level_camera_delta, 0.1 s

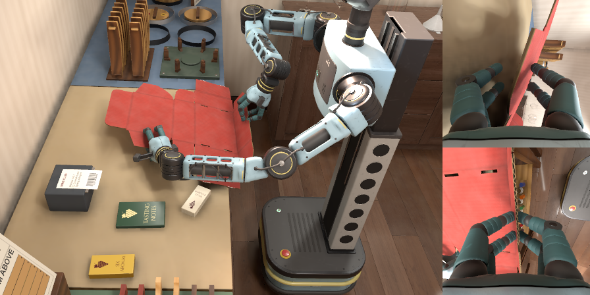R 134 939 1250, -41 91 0, 91 41 -1, 0, tips 19 -8 127, 19 5 127, -19 7 127, -19 -5 127. L -178 929 1091, -38 30 87, -12 -95 28, 44, tips 19 30 131, 19 -29 131, -19 -29 131, -19 29 131. Base. Camera 1803, 3 66 75, 100 -5 0

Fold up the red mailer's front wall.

R495498501501500490500t499518489i500470476m500469475r500529479 L507499510498503513498t500497499i500504499m500504499r500496499 B500500500
